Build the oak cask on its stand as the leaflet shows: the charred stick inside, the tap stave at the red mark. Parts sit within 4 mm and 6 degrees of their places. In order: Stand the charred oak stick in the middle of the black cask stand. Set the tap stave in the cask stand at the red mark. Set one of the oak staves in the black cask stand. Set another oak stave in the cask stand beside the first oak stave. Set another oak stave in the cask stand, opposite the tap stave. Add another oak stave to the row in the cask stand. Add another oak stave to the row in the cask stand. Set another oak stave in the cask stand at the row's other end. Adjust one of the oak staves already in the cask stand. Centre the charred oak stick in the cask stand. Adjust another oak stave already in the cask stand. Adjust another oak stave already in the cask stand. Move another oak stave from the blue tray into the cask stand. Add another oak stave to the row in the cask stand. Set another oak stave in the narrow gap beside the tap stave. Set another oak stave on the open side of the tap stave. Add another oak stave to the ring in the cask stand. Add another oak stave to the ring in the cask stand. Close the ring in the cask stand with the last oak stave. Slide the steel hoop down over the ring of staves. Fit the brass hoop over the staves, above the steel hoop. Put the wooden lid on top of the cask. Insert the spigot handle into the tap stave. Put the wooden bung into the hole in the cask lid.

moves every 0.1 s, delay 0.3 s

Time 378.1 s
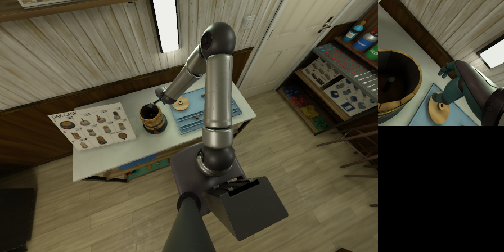C564 R458674387494598518443481580052t515513625i523580625m506579626r490540566l479539560e525554343

R544533539493479495500e525533513
R541535536493481495500e505529513
R535536531494483496500e492527514
R524537521496488497500e486528515
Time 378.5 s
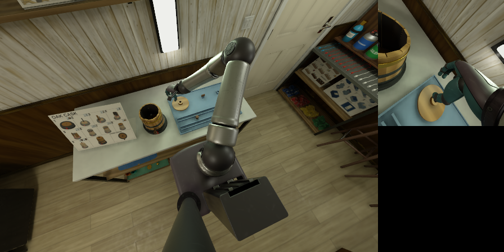C564 R474686400496600507425492565050t515514624i523579626m506579625r490540566l479539559e546567350

R514535512498493499500e487526513
R506529504e491522510
R503521501e494517507
R501512499
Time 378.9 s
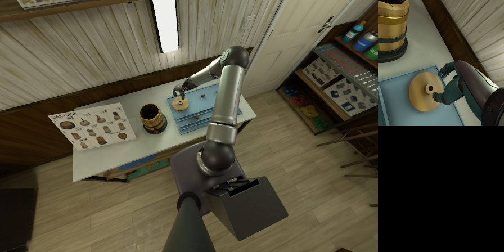C564 R485698410500600499414500551050t515515624i523579626m506579625r490540566l479539559e546577355

hold
R500501499
hold
hold
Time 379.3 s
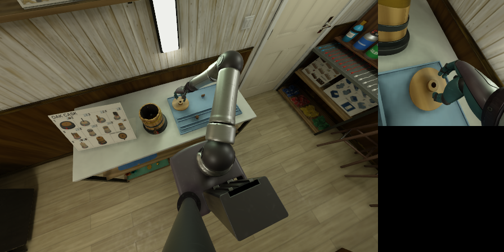C564 R486705411500600499413500549050t515515624i523579626m507579625r490540566l479539559e543583357

hold
hold
R499499499
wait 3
R500501499
R500507500501500500500
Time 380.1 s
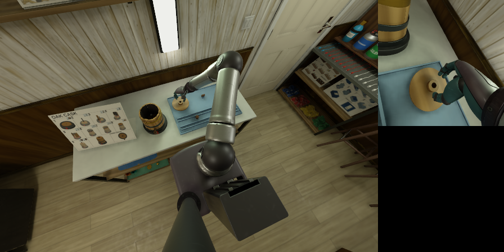C564 R486706411500600499413500550050t515515624i523579626m507579625r490540566l479539559e543584357

R499514501e495511504
R499522501e495519506
R499525501e497522506
R500524500e501523505
R501518500
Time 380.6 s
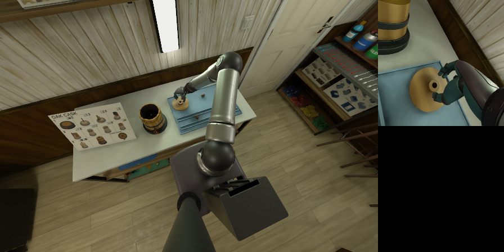C564 R485708411500600500413500550050t515515624i523579626m506579625r490540566l479539559e543585358

R501510499
R500504499
hold
Rt500505500i500495500m500495500
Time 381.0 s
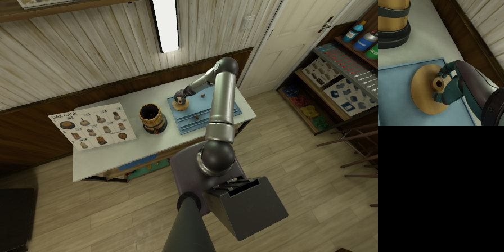C564 R485716411500600500413500550050t515515624i523579626m506579625r490540566l479539559e543592360

Ri500494500
Rt500505500m500495500
Rt500504500i500494500m500495500
Rt500504500i500494500m500495500
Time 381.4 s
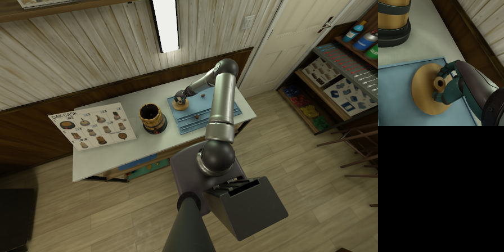C564 R485717412500600500413500550046t515517624i524577626m506577625r490540566l479539559e543593360

Rt500504500i500494500m500495500
Rt500499500i500493500m500495500
Ri500492499m500495500
Rt500502500i500497499m500499500
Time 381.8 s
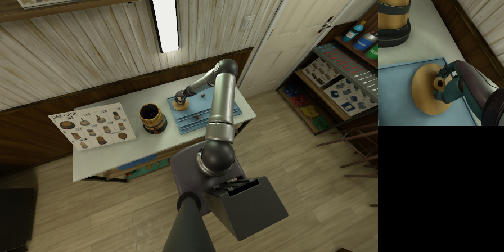C564 R485717412500600500413500550036t515520624i524571626m506571625r490540566l479539559e543593360

Rt501511499i499497499m500498499r500500499
Rt501519496i499495498m500497498r500500497l500500498
Rt502522495i499492498m499493497l501500497
Rt502519495r500500497
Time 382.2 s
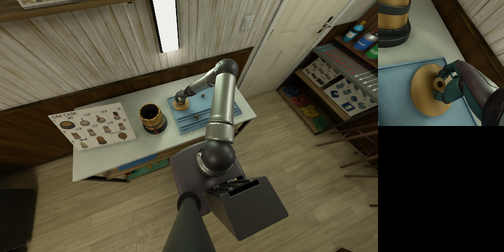C564 R485717412500600500413500550035t515518625i524568626m506568626r490540566l479539559e543593360

Rt501518496i499489498m500491497r500500497l501501497
Rr500500497
Rr500500497l500500498
Rr500500497l500500498
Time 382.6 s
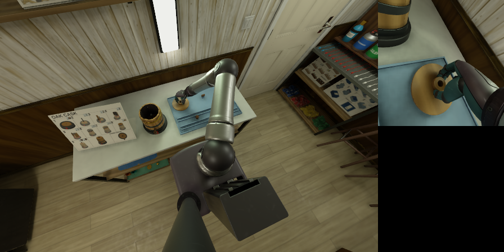C564 R485717411500600500413500550032t515522624i524568626m506568625r490540563l479539556e543593360

hold
Rr500501497l500501498
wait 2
R500492499
R500483499t502519496r499501499l500501499
